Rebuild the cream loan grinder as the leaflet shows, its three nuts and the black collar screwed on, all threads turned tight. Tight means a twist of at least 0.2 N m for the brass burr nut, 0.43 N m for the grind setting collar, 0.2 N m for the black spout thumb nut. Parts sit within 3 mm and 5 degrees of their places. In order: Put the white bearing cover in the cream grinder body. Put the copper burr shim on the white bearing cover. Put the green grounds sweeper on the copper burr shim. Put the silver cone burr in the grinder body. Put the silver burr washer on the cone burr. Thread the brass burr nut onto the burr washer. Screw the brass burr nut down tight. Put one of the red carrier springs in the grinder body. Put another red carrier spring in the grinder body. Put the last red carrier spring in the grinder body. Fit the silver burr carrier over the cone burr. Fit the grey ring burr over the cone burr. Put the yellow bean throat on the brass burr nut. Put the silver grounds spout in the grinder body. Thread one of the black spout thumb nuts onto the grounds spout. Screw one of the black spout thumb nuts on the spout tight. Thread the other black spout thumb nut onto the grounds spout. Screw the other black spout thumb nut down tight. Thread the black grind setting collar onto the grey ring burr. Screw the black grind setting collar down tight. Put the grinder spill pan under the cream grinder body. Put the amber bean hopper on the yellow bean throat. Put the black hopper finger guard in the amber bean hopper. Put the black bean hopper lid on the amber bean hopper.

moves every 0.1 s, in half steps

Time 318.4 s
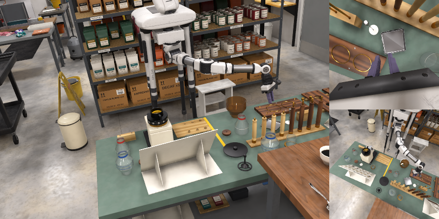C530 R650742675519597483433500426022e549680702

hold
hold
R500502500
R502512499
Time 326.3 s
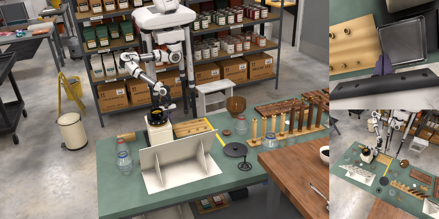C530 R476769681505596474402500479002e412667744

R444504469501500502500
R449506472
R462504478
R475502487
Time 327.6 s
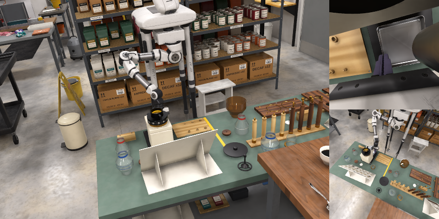C530 R466771675510595471403503477002e410666749

R501508502497498497500
R497508503499500498500
R494506502
R494504502
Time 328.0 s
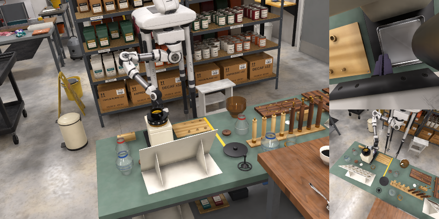C530 R465773676511595471403504476002e410668750

R497502503501500502500e499506502
R499504502503500503500
R500506500504502505500
R500508500504502507500
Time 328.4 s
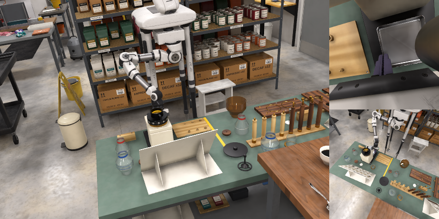C530 R465774676508596473403502477002e410668749

R502508499504502505500
R502506499503500503500
R501504498
hold
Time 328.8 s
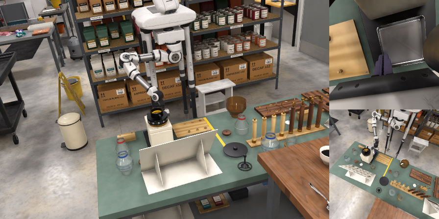C530 R465775676506597475403500477002e411668747

hold
R501506498500500500512
hold
hold
hold
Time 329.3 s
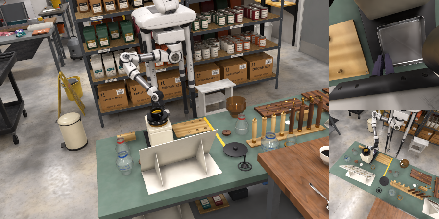C530 R465775676505597475403500478013e411668746

hold
hold
R506502500
R506496500
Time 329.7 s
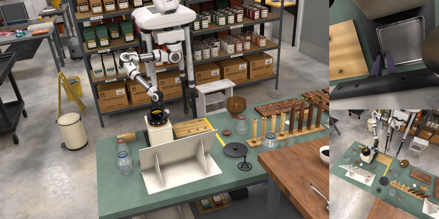C530 R465775676506597475403500477014e411668746

R509488501
R513478502
R530478508
R552482511
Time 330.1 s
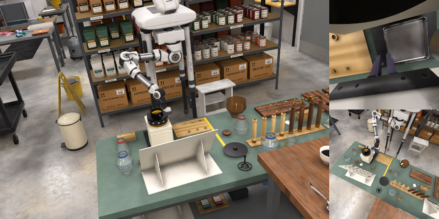C530 R470771677506597475403500478014e411666746

R572480516502500499514
R585474518504500501500
R594468519505500503500e524504442
R598462520507500502500
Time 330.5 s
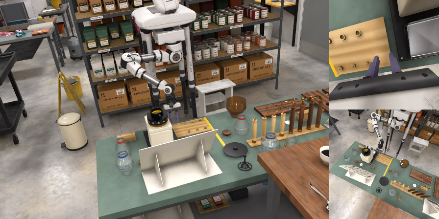C530 R489765681505597477403500478028e415666736

R599460522507500502500
R598458520507500502500
R598458520507500502500
R598458520509500501500
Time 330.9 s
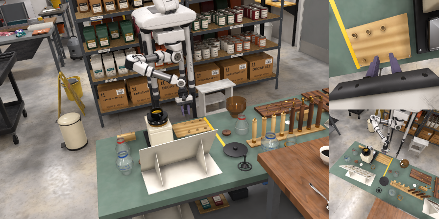C530 R510756685504598482402500478028e425665721

R598460520509500501500
R600460519507498502500
R600460519507498502500e577498430
R598458520507500502500
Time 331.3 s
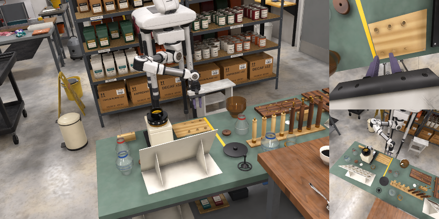C530 R531747690502599488403500477028e441663705

R598458520506500500500
R600460519506500500500
R600460519509500501500
R600460519509500501500
